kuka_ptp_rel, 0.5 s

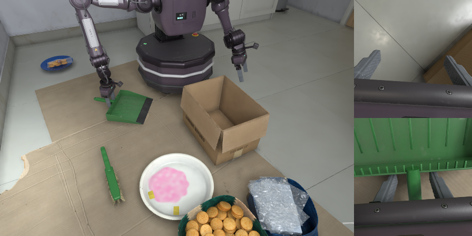R joints 14 102 -88 109 -16 -5 -144, 136 -497 44, 0 0 -100, 83 -56 0, 55. L joints 10 24 -29 122 17 -110 56, 464 199 235, 31 22 -93, 66 -75 4, 110. Torso joints 50. Camera 1271 -589 888, -67 31 -68, 43 90 0

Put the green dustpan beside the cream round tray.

R: PTP_REL {A1 -0.13, A2 -0.91, A3 0.00, A4 -0.71, A5 0.04, A6 -0.31, A7 0.02}
R: GRIP(15.1)
